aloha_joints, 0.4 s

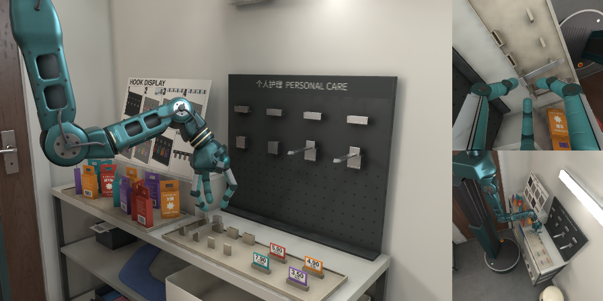R joints -17 -1 108 -26 -74 -137, 438 65 92, 7 4 -100, -90 43 -4, 38, tips 0 -27 153, 23 14 153, -24 14 152. Torso joints 840. Base. Camera 265 -838 427, 22 95 -21, 97 -23 0
[-0.299, -0.011, 1.893, -0.451, -1.283, -2.383, 0.26, 0.000, -0.027, 0.153, 0.023, 0.014, 0.153, -0.024, 0.014, 0.152, 0.840, 0.000, 0.000, 0.000]

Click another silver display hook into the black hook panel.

[-0.296, -0.007, 1.841, -0.450, -1.246, -2.366, 0.26, 0.000, -0.027, 0.152, 0.024, 0.014, 0.153, -0.023, 0.013, 0.152, 0.840, 0.000, 0.000, 0.000]
